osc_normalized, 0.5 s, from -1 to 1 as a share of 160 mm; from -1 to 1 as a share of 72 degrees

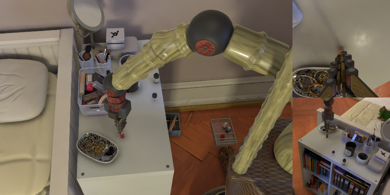R 183 619 90, 0 0 -100, -32 -95 0, 0. Camera -471 441 1192, 59 6 -80, 10 -99 -1

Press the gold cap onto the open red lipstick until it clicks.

[-0.010, -0.023, -0.069, -0.011, 0.002, 0.000, 1.00]
